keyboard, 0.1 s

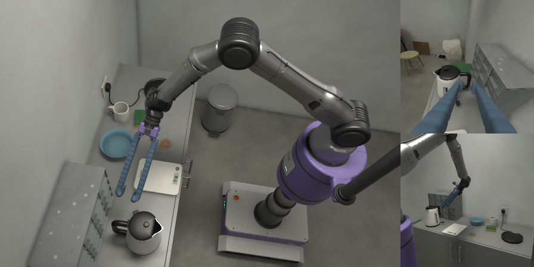R -130 1331 495, -25 66 -71, -95 -3 31, 38. Camera 1549, 11 85 52, 99 -13 0

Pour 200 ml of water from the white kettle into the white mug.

> a5 f11 s11 k1 q1
